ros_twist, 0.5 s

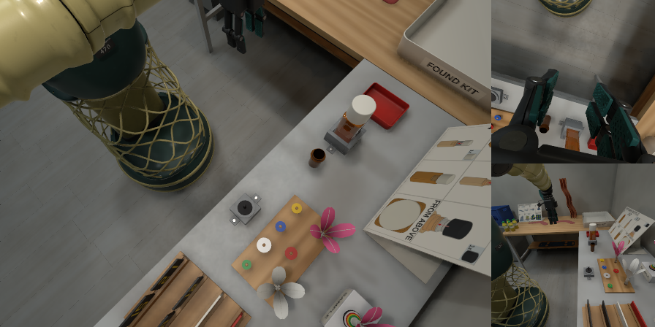R 501 233 275, 5 0 -100, 0 100 0, 52. Camera 860 -121 784, -26 22 -94, 74 67 -5

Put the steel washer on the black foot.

twist: {linear: {x: 0.152, y: -0.145, z: -0.091}, angular: {x: 0.00, y: -0.24, z: -0.01}}
gripper: {position: 0.052}
